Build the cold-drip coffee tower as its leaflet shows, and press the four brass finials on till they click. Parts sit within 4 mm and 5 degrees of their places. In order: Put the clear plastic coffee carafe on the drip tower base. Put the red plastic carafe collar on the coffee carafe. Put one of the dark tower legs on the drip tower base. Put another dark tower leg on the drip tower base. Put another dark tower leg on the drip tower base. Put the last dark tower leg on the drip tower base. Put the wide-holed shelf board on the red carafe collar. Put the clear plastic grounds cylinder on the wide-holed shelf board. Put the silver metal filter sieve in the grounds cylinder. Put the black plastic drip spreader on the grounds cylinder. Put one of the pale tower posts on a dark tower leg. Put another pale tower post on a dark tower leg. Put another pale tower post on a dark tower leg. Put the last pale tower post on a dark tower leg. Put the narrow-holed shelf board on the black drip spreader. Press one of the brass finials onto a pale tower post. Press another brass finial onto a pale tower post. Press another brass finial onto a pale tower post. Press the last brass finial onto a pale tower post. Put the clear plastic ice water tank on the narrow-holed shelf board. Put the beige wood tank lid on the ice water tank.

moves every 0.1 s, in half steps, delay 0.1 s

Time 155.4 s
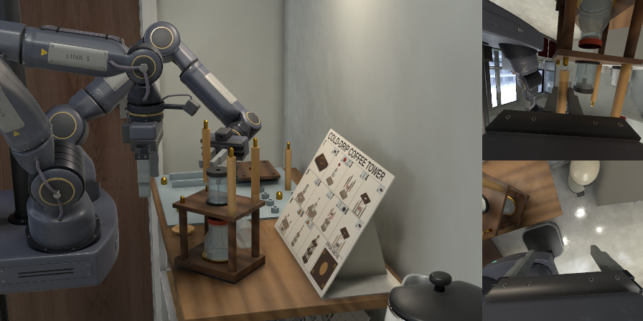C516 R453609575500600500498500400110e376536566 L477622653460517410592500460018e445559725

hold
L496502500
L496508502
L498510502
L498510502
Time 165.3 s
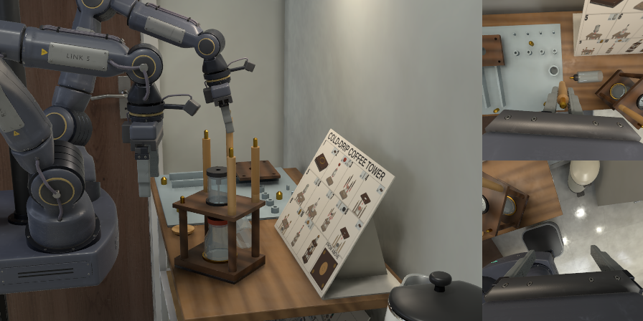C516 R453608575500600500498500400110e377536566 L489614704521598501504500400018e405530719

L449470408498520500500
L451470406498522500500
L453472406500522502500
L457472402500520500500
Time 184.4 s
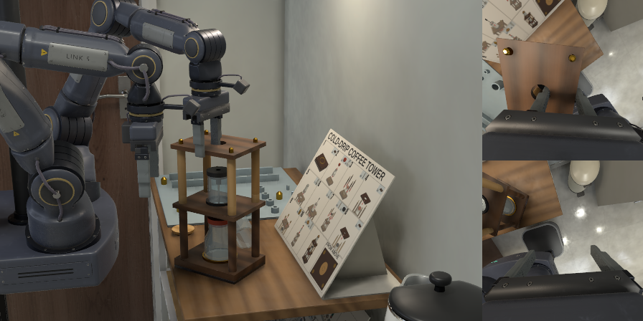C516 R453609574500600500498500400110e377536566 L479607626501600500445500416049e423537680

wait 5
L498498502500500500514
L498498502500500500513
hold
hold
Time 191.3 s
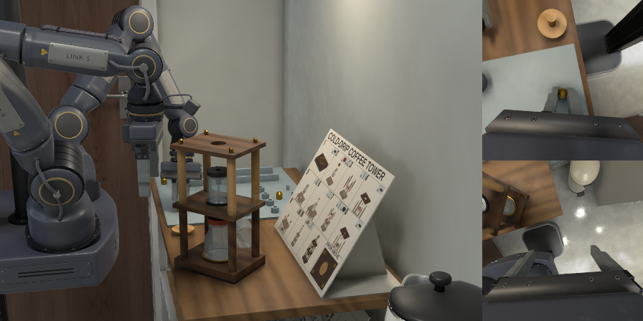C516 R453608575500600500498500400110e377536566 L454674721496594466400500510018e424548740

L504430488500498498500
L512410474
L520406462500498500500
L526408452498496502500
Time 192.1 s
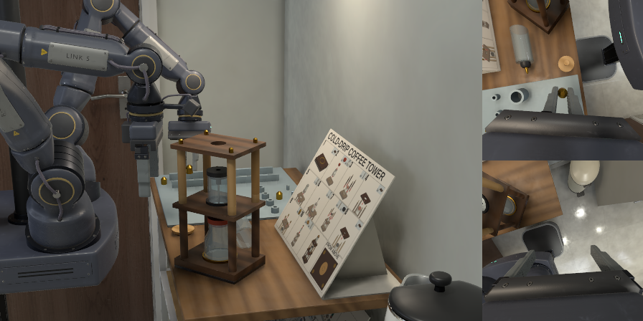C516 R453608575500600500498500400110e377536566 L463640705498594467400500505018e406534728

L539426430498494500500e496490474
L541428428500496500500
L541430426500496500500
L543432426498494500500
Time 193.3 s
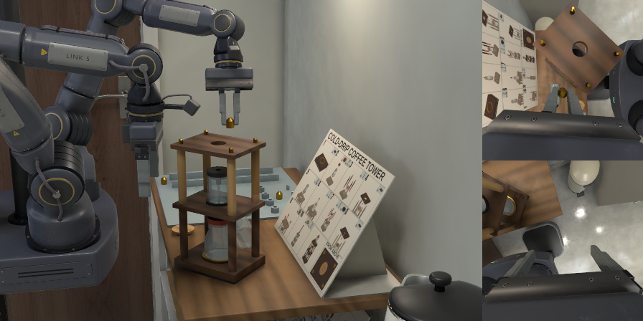C516 R453609575500600500498500400110e377536566 L492598657502594466400499493018e418533708

L545460416500496498500
L543472422498496498500
L537490436e541528442
L526508452498498500500
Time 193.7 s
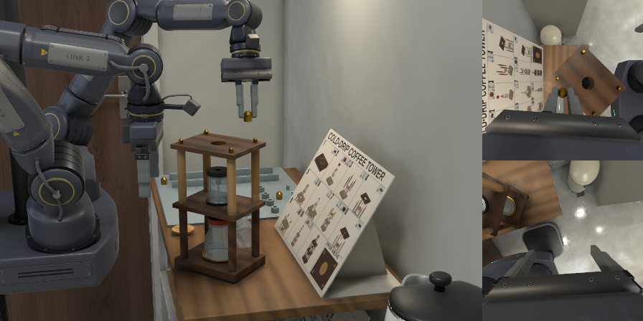C516 R453609574500600500498500400110e377536566 L502590639503594466400500490018e429538696

L512522474
L504530490
L500524502
L498512502
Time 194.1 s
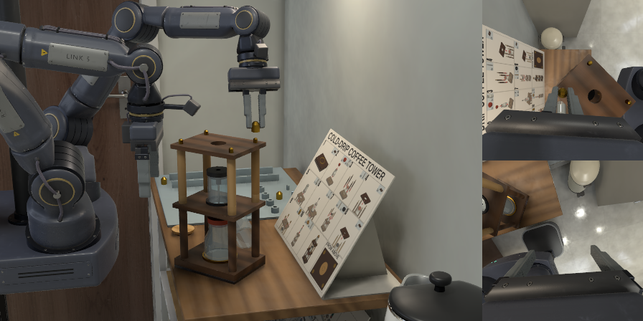C516 R453609574500600500498500400110e376536566 L505596634503594466401500489018e434542689

L498504502
L498502502
hold
hold
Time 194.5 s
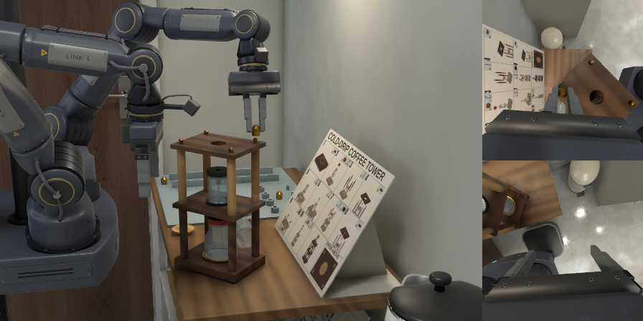C516 R453609574500600500498500400110e376536566 L506597634503594466401500489018e434542690

hold
hold
L496498502
L496498504
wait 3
L496500502
L496502502498500498500
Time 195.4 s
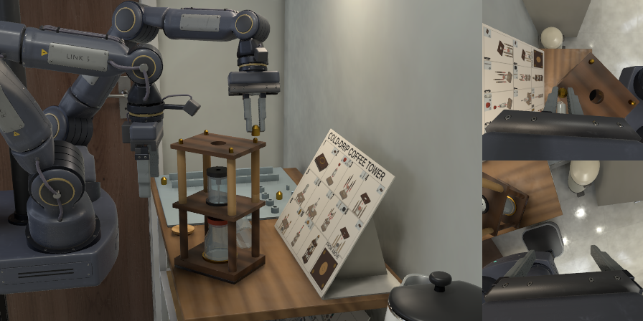C516 R453609574500600500498500400110e376536566 L505597634503594466401500489018e434542690

L496502502496500498500
L496506502
L498508502
L498510502
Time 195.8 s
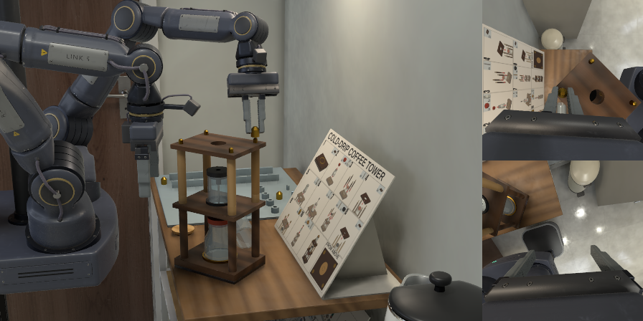C516 R453609574500600500498500400110e376536566 L505598634504593464401500489018e433541691

L496510502
L496508502
L498506502
L498508502
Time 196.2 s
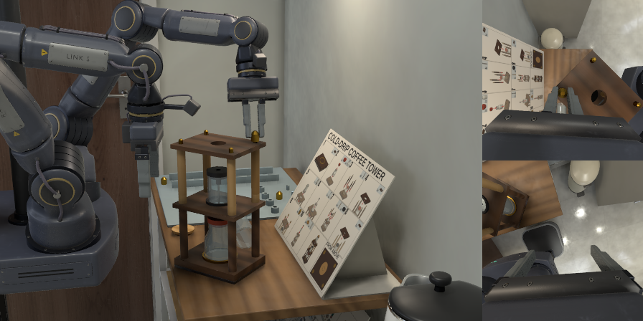C516 R453609574500600500498500400110e376536566 L505601634504593464401500489018e433541691

L498506502
L498500502
hold
hold
hold
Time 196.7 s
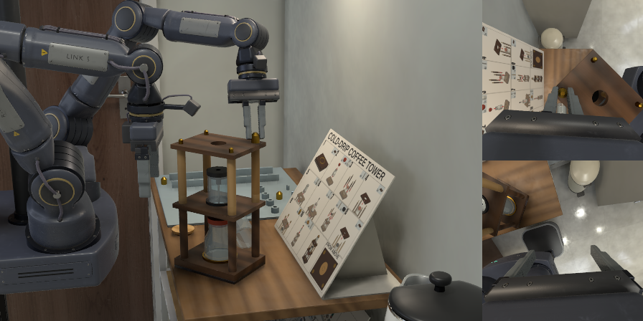C516 R453609574500600500498500400110e377536566 L505601634504593464401500489018e433542691

L496498502500500500514
hold
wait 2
L498496502
L496480508
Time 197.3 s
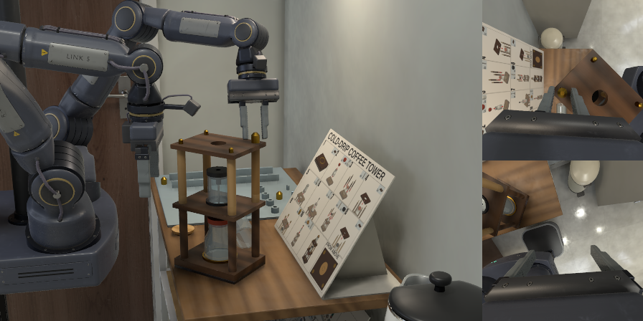C516 R453609574500600500498500400110e377536566 L505601634504593464401500489032e433542691

L496460516
L496450526500498500500
L498454536500496500500
L505474558502492502500
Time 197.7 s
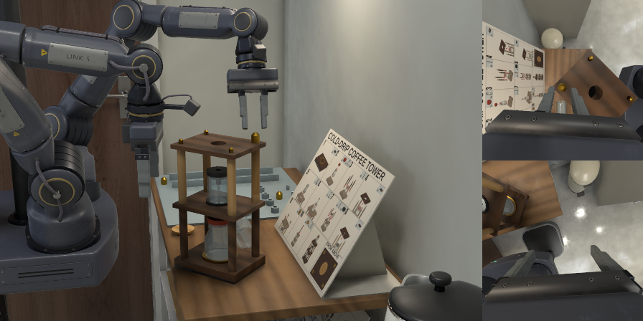C516 R453609574500600500498500400110e376536566 L505595637504593465401500489032e432541693

L511496584502490502504
L513516598502486502500
L513530606504484502500
L515540606504482502500
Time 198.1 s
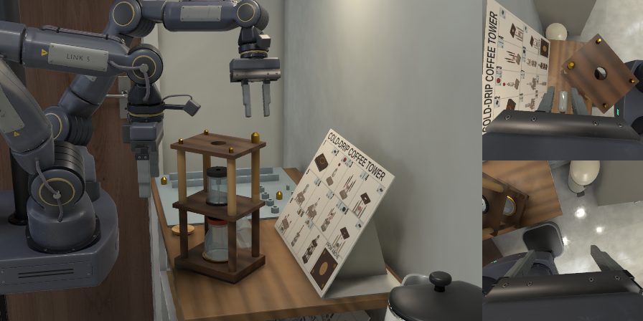C516 R453609574500600500498500400110e377536566 L507593653506594466402499481034e430539700

L517546602504480502500
L517552602506478502500
L515552598506478502500
L515556600506476502500
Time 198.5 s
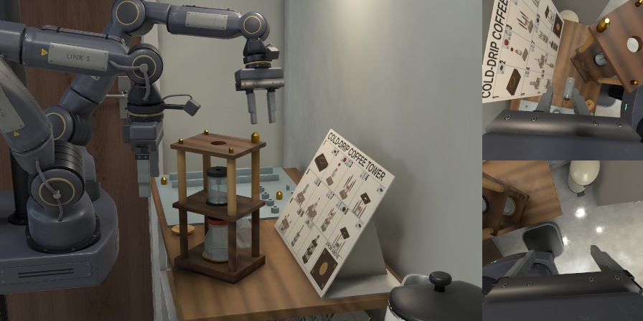C516 R453609575500600500498500400110e377536566 L511603676508595470406498467036e430540708

L515558598504476502500e512512518
L517558594504476502500e518514516
L517562594506476502500
L515564592506476502500
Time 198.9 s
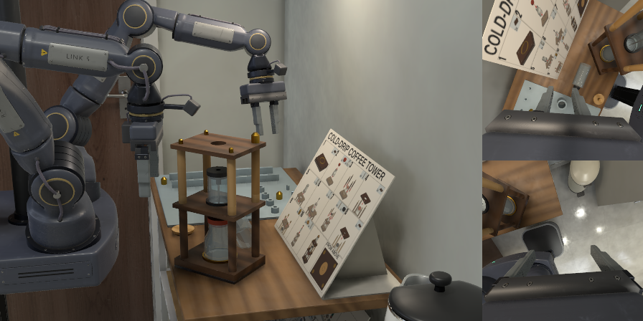C516 R453608575500600500498500400110e376536566 L515616697511596475413498451036e432542713

L515566594506476502500
L515566590506476502500
L515568588506478502500
L515572588504478502500
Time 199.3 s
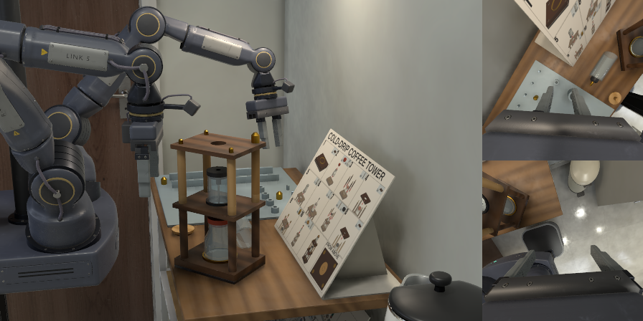C516 R453609575500600500498500400110e376536566 L519630716513597481423498436036e438548718

L515572586504480502500
L513576582504480502500
L513578576504482502500
L511580568504484502500
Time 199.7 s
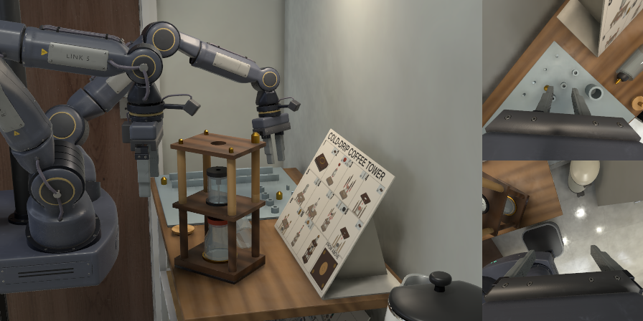C516 R453608575500600500498500400110e376536566 L523646735513598486434499425036e445558724

L507576554504488500500
L504564532502492500500
L500548514502496500500
L500530504
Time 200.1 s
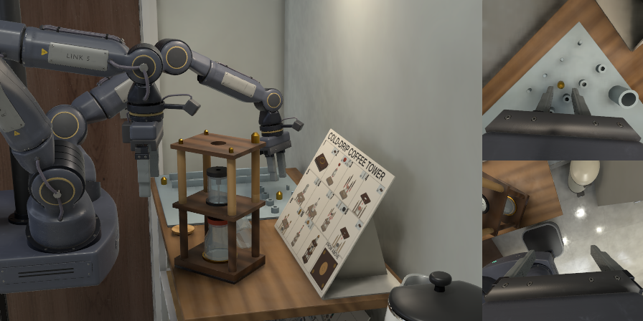C516 R453608575500600500498500400110e376536566 L525663747513599489441499419036e451569729

L498516500
hold
hold
hold
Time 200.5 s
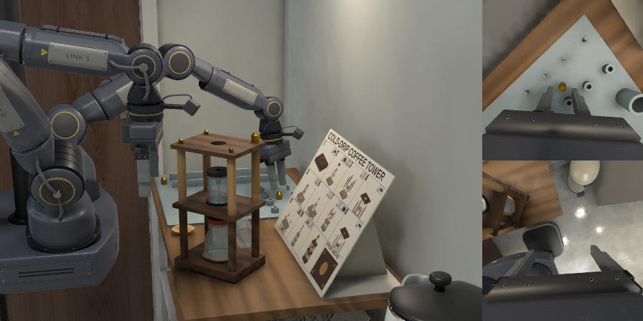C516 R453608575500600500498500400110e376536566 L525668747513599490442500419036e452572729

hold
hold
L500500498
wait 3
L500512498500500498500
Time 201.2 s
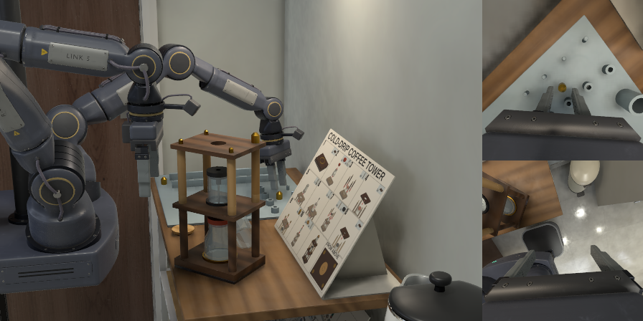C516 R453608575500600500498500400110e376536566 L525668747513599490442500419036e453572729

L502526498
L502530500
L502526500
L498518498498500498500
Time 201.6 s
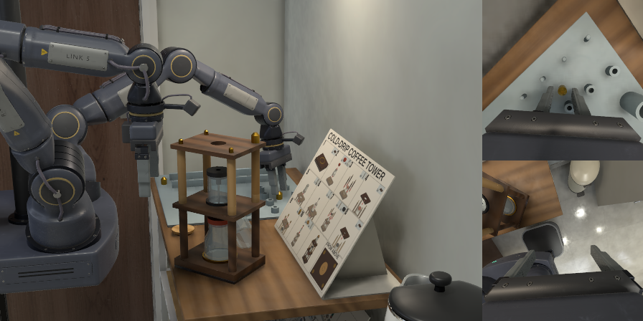C516 R453608575500600500498500400110e376536566 L526672747514599490442500419036e454574729

L498510498
hold
L500500500
L498500500500500500473
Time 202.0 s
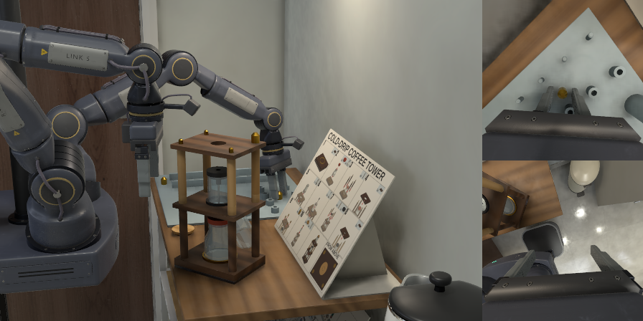C516 R453608575500600500498500400110e376536566 L526675746515598489442500419036e454576730

L498500500
hold
hold
L498498500
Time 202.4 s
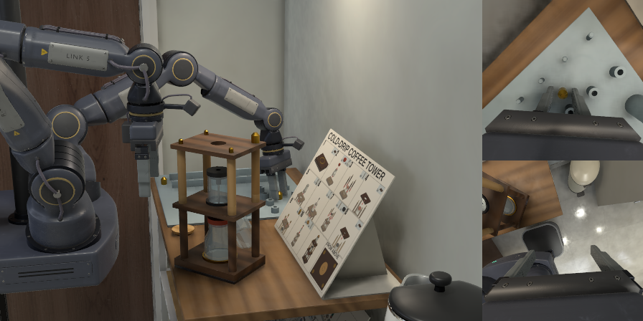C516 R453608575500600500498500400110e376536566 L526675747515598489442500419036e454576730

hold
hold
hold
L498494500
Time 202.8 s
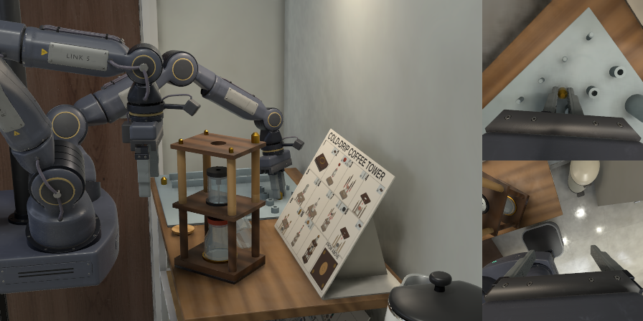C516 R453608575500600500498500400110e376536566 L526675747515598489442500419018e454576730

L498478500
L498454496e494474486
L494430482e486454476
L488412462e476438472
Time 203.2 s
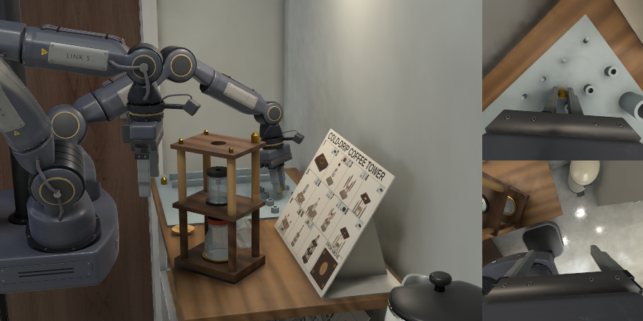C516 R453608575500600500498500400110e376536566 L526669746515598489442500419018e453573729

L483408446
L481412434
L479420426500498502500
L479422420
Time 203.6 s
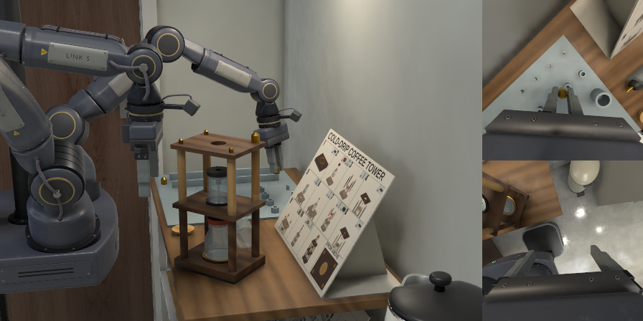C516 R453609575500600500498500400110e376536566 L522650734515598490442500419018e447559722

L477426416
L475432416
L475432412
L475434412500500500500
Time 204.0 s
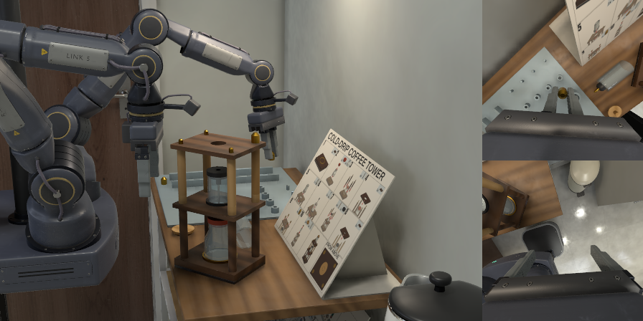C516 R453609575500600500498500400110e376536566 L518635715515598490443500418018e439547713

L475440412
L477440408
L475442408
L475444410500498500500
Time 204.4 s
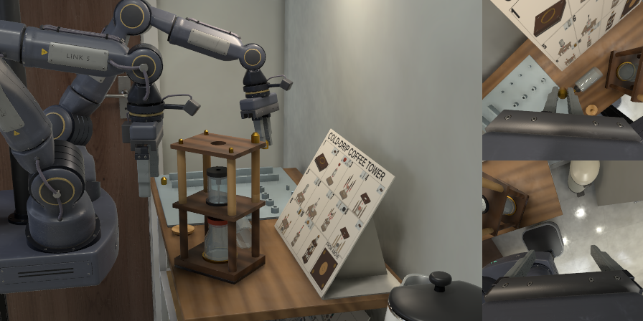C516 R453609574500600500498500400110e377536566 L513622696515598490443500418018e431540705

L475444408
L475446406e476488460
L475448406e478490458
L473450404
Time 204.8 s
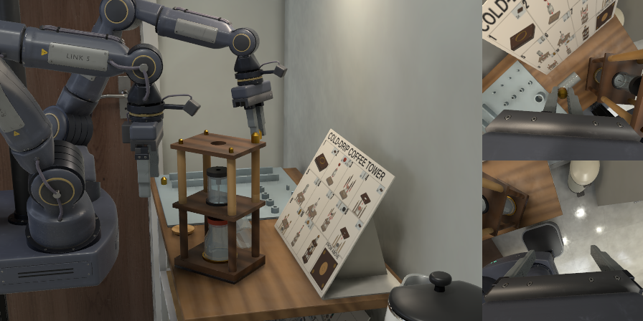C516 R453609574500600500498500400110e377536566 L508610675515598490444500417018e424536697

L473450404
L473454406
L473456404
L471458402
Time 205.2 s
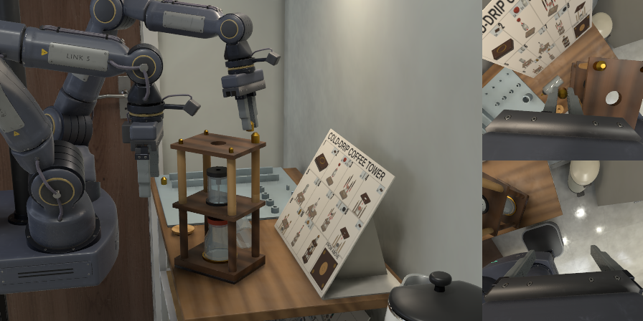C516 R453609574500600500498500400110e377536566 L502600654515598490444500417018e421534689

L471462402498498500500
L471464398
L473472402
L473478402500500500500
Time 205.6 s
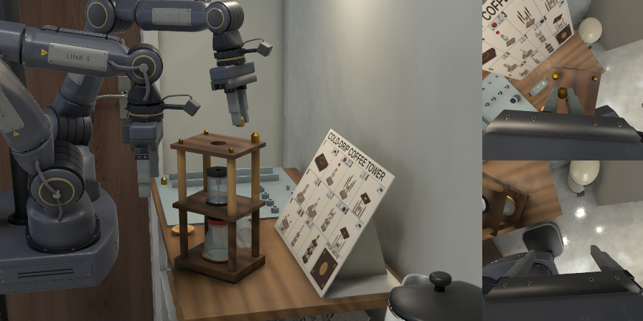C516 R453609574500600500498500400110e377536566 L497592632515598490444500417018e420536679

L477494418
L483508438
L488522466
L494530488
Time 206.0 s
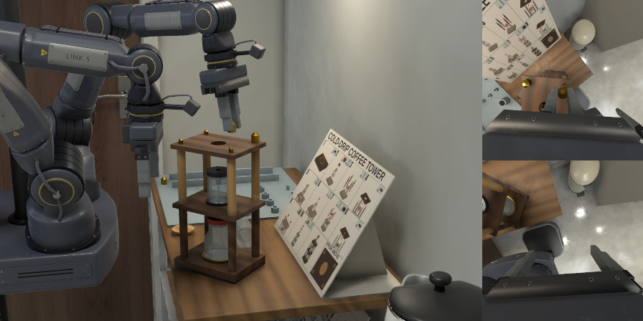C516 R453609574500600500498500400110e377536566 L493592615515598491445500417018e421540668

L496526498
L498514502
L498504502
L498502502
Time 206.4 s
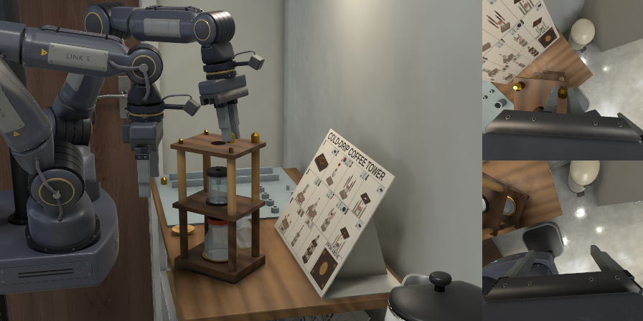C516 R453609574500600500498500400110e377536566 L492597615515598490445500417018e421540668

hold
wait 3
L498498504
hold
L498498504e494500496
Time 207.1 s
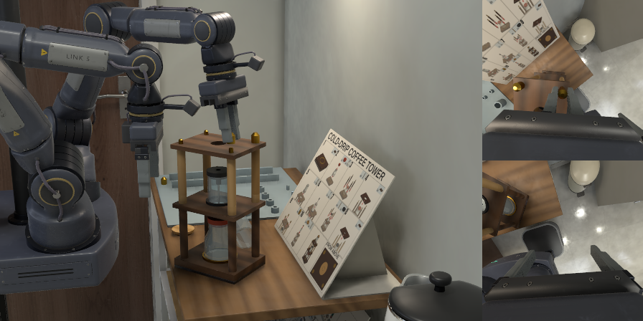C516 R453609574500600500498500400110e377536566 L492597615515598490445500417018e421540668

hold
hold
hold
L496500502
L498504502
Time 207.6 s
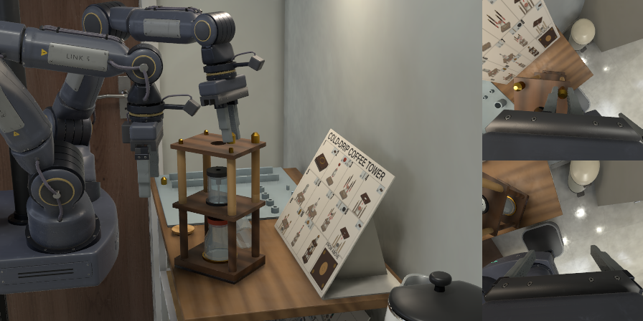C516 R453609574500600500498500400110e377536566 L492597615515598490445500417018e421540667

L498506502
L498506500
L498506500
L498508502
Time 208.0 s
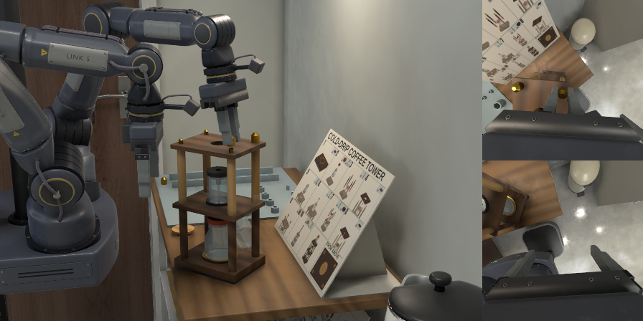C516 R453609574500600500498500400110e377536566 L492599615515598490445500417018e421540667

L498508502
L498508502
L498508502
L498508502
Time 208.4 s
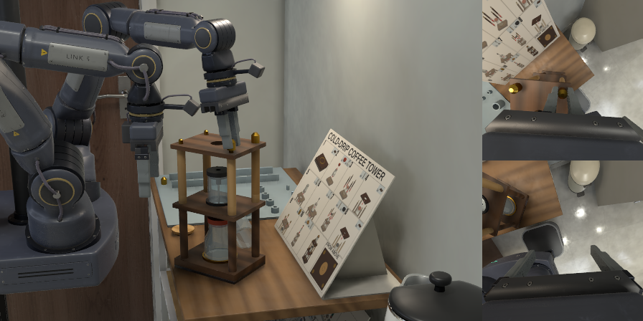C516 R453609574500600500498500400110e377536566 L493601615515598490445500417018e421540667

L498508502
L496510502
hold
L498502502
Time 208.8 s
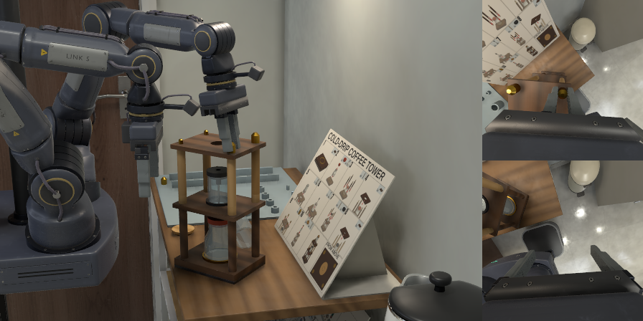C516 R453608574500600500498500400110e377536566 L492602615515598490445500417018e421540667

hold
hold
hold
L498498502
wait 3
L498498502500500500514
L498498502500500500513
hold
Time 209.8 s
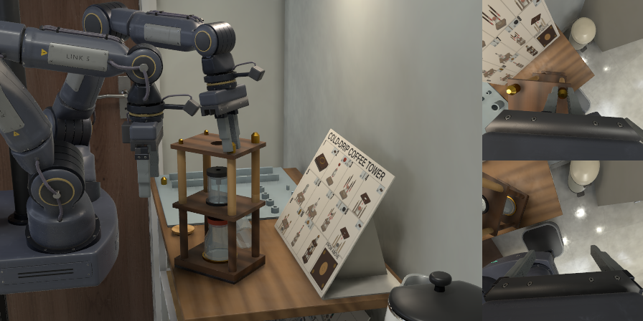C516 R453609574500600500498500400110e377536566 L493602615515598490445500417018e421540667

hold
hold
hold
L496492502
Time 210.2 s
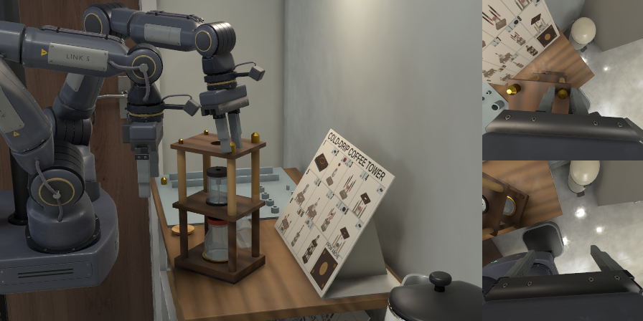C516 R453609574500600500498500400110e377536566 L493602615515598490445500417031e421540667

L492474504
L490456510
L486442516
L482442532500502500504
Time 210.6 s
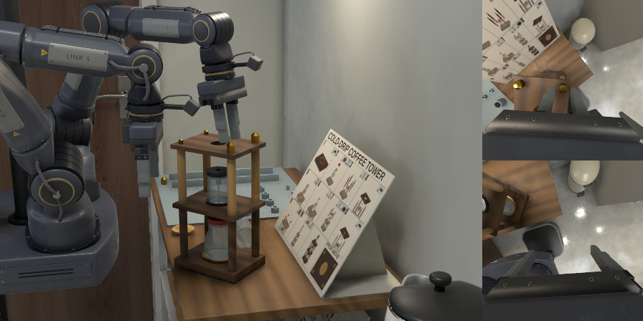C516 R453609574500600500498500400110e377536566 L491596616515598490445500417031e420539668

L473454560502504502500
L465474586502504502500
L461492600502504502500
L461504606502504502500
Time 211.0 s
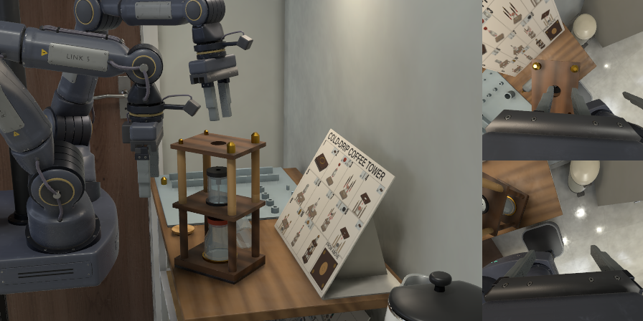C516 R453609574500600500498500400110e377536566 L486588630514599490442500418035e414534677

L461516608502506502500
L463522608502506502500
L463526608502506502503
L463530608502506502500
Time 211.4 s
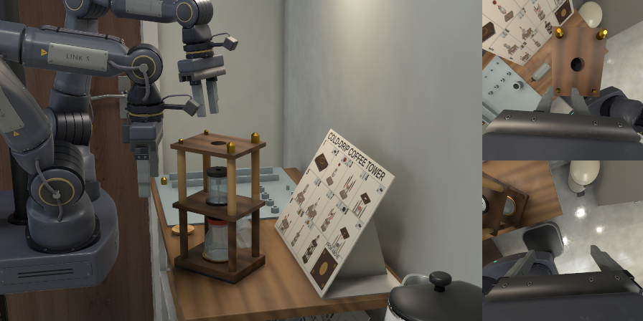C516 R453609574500600500498500400110e377536566 L478592653512599491439500421035e404528695

L465532604504506504500
L465534604504506504497
L465536602504506502500
L465538604504508502500
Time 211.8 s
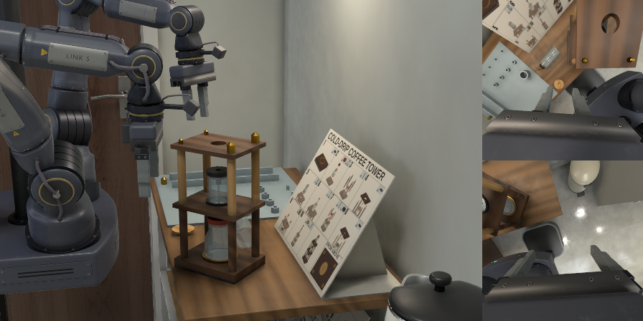C516 R453609574500600500498500400110e377536566 L470599675510599492435500424038e396527709

L465540604502508502500
L467540600502508504500
L467542600504506504500
L469542598504506502500
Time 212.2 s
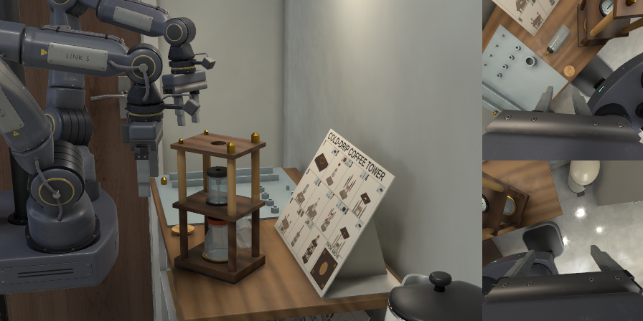C516 R453608575500600500498500400110e377536566 L463608697507600493431500428038e387528720

L467544600504508502500
L467546598504508502500
L469546596502506502500
L469548598502506502500
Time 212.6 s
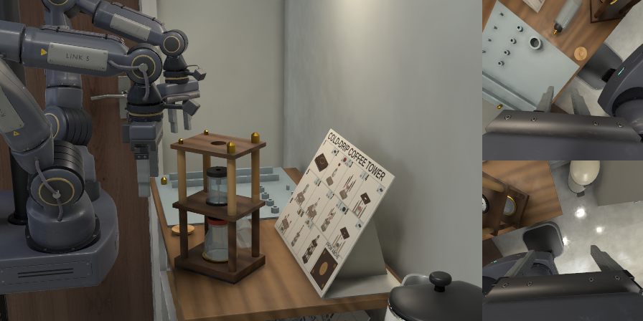C516 R453608575500600500498500400110e377536566 L457618718505600495427501432035e382529725

L469550598504508502500
L469550596504508502500
L469550596504506504500
L471552594504506502500e548498488
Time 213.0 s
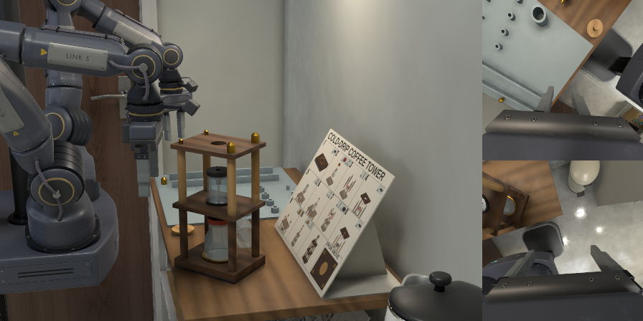C516 R453608575500600500498500400110e377536566 L450629739503600496423500436035e383530725

L471554594504506502500
L473554592504506502500
L469560594502506502500
L471562594502506502500
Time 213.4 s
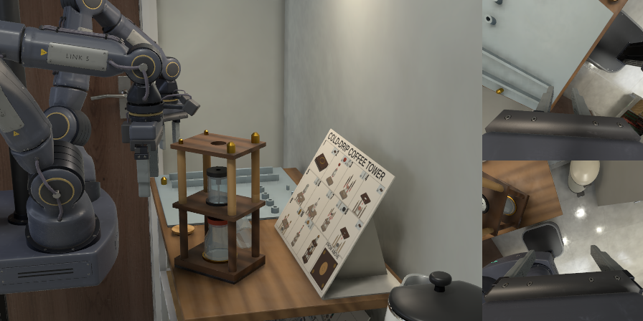C516 R453608575500600500498500400110e376536566 L444641760501600498421500439035e395530724

L473564590504506500500
L475564580504506500500
L477566572
L481564556502504500500
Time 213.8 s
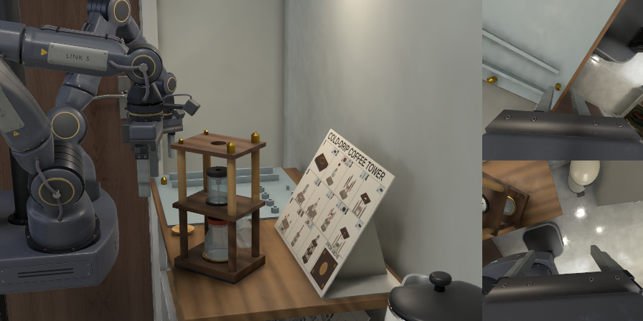C516 R453608575500600500498500400110e376536566 L438656778500600499418499442035e410537732

L490554532
L496538512
L498524502
L498514498
